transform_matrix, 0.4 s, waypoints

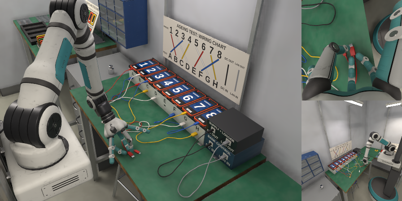R 388 131 25, 22 -60 -77, -26 72 -64, 24, tips 0 -21 147, 113 -37 129, 12 16 147, -12 16 146, -113 -37 129. Base. Camera 34 -646 861, 43 71 -57, 85 -52 -1
matrix: -0.940 -0.263 0.218 0.388 -0.342 0.720 -0.604 0.131 0.002 -0.642 -0.767 0.025; gripper: 0.024; thumb: 0.000 -0.021 0.147; index: 0.113 -0.037 0.129; middle: 0.012 0.016 0.147; ring: -0.012 0.016 0.146; little: -0.113 -0.037 0.129
base: 0.000 0.000 0.000

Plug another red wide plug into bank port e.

matrix: -0.965 -0.202 0.166 0.388 -0.261 0.739 -0.621 0.132 0.003 -0.643 -0.766 0.026; gripper: 0.025; thumb: 0.000 -0.020 0.147; ring: -0.012 0.016 0.147; little: -0.112 -0.036 0.129
base: 0.000 0.001 0.000
